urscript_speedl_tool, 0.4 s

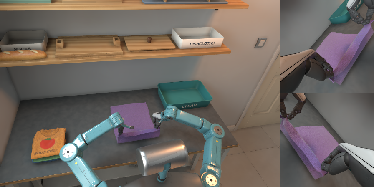R 174 1043 918, 1 100 -7, -46 7 89, 0, tips 16 38 124, 21 45 124, 8 51 125. L -53 1043 860, 2 100 -7, -1 -7 -100, 0, tips 16 -37 125, 22 -51 126, 4 -49 124. Base. Camera 1950, 4 64 77, 100 -7 0

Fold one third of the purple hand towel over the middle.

speedl(in_tool([-0.016, 0.059, 0.001, 0.08, 0.01, 0.00]), a=5) # right
rq_move(255) # right
set_thumb([0.000, 0.000, 0.000]) # right
set_index([0.000, 0.000, 0.000]) # right
set_middle([0.000, 0.000, 0.000]) # right
speedl(in_tool([-0.012, -0.061, 0.001, -0.06, 0.01, 0.00]), a=5) # left
rq_move(255) # left
set_thumb([0.000, 0.000, 0.000]) # left
set_index([0.000, 0.000, 0.000]) # left
set_middle([0.000, 0.000, 0.000]) # left
set_base([0.000, 0.000, 0.000])
